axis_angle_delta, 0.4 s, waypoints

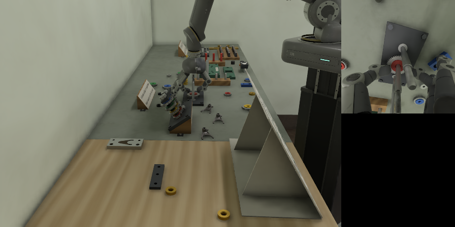R 236 -505 39, -3 -7 -100, 87 -49 0, 31, tips 0 -29 158, 30 105 172, 0 25 160, -30 102 174. Base. Camera 1195 663 552, -53 -76 -38, -81 58 -3

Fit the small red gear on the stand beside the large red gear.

position: -0.5 0.2 7.6; rotation: 0.13 0.01 -0.99 3.6; gripper: 3.9; thumb: 0.0 -0.3 0.0; index: 0.0 1.7 -1.3; middle: 0.0 0.5 0.0; ring: 0.0 1.5 -1.1
base: 0.0 0.0 0.0
